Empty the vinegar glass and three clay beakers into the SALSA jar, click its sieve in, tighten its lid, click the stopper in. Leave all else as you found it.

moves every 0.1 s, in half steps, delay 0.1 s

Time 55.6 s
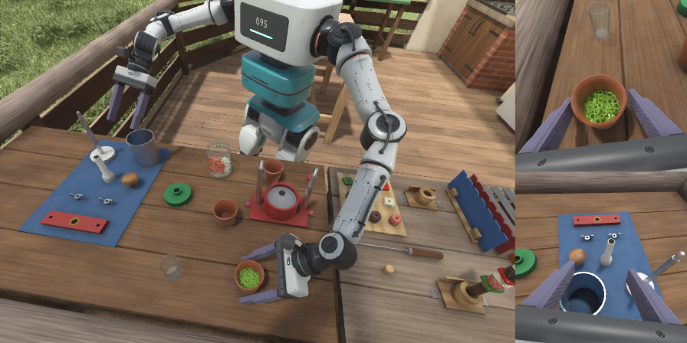C548 R400621408470571436409500542087e412583525 L505660300429571500500500600090e585582361

hold
L500500500
hold
hold
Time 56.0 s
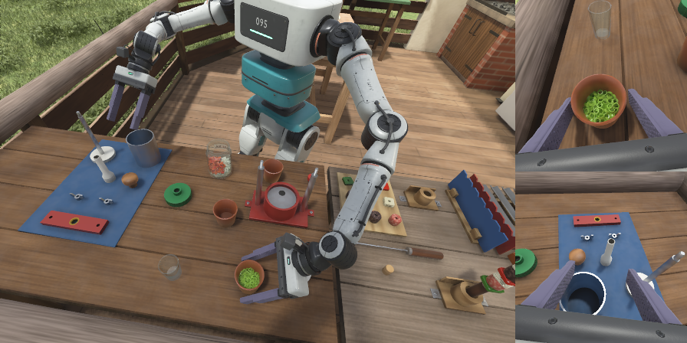C548 R400621408470571436409500542087e412583525 L505660300429571499499500600074e585582361

hold
hold
hold
L500490500498502501500
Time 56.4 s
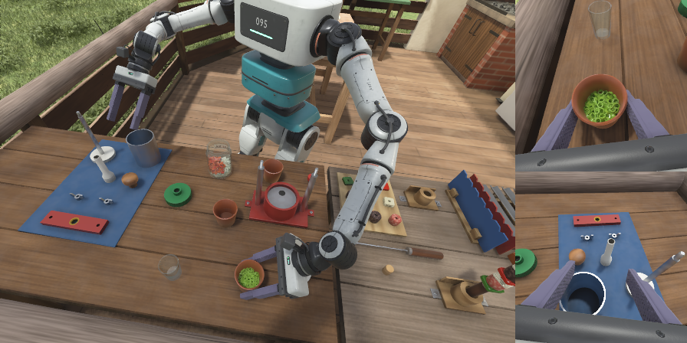C548 R400621408470571436409500542087e412583525 L505660300429571500499500600070e585582361

L498476501498504501500
L494448508494512500500
L492424520489524499500
L488404529484536501500
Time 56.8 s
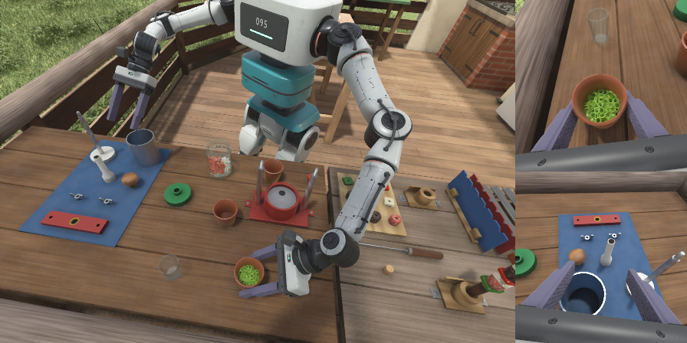C548 R400621408470571436409500542087e412583525 L504654301429571501504502600070e587579361

L485394537479546501500
L482394542477550501500
L480402549475552502500e500460494
L472426564475554500500
